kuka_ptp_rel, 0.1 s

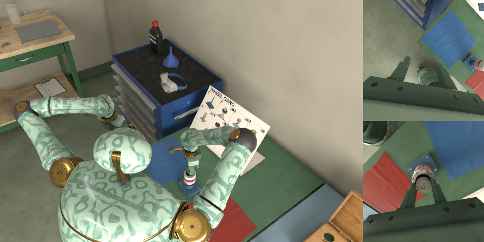R joints 125 13 -131 105 128 -62 145, 437 -68 962, 1 0 -100, 79 61 0, 33. L joints -39 112 60 134 120 -94 -88, 407 280 1100, 33 -1 -94, 0 -100 1, 60. Torso joints 331. Base. Camera -341 -386 2050, 66 31 -68, 42 -91 0

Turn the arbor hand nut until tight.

R: PTP_REL {A1 -0.86, A2 0.68, A3 1.07, A4 -0.04, A5 -0.65, A6 -1.28, A7 -4.69}
R: GRIP(48.1)
L: PTP_REL {A1 -0.03, A2 0.05, A3 0.00, A4 -0.04, A5 -0.01, A6 0.03, A7 -0.01}
